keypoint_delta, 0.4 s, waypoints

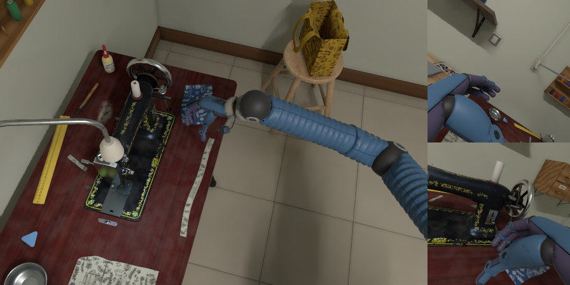R 1 1079 645, -38 91 -18, -67 -13 73, 54, tips 15 7 144, 23 76 142, 6 76 142, -11 77 138. L -30 812 -61, -29 15 95, 96 4 28, 116, tips 15 27 139, 23 -111 142, 6 -111 142, -11 -111 137. Camera 1929, 4 87 49, 100 -5 0

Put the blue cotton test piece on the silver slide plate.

R488509574558506507522513478t500500500i500500500m500500500 L500500500500500500500500500
